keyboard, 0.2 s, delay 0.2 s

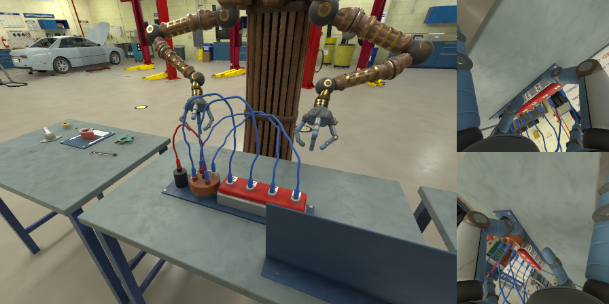R -177 451 1020, 0 78 -62, 100 2 3, 59, tips 0 -39 170, 143 0 160, 0 39 171, -146 1 157. L 363 453 810, -26 78 -57, 91 1 -40, 59, tips 0 39 171, 144 0 160, 0 -40 171, -145 0 159. Base. Camera 592, -1 51 86, 100 2 0

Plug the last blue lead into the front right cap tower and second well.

L> d1
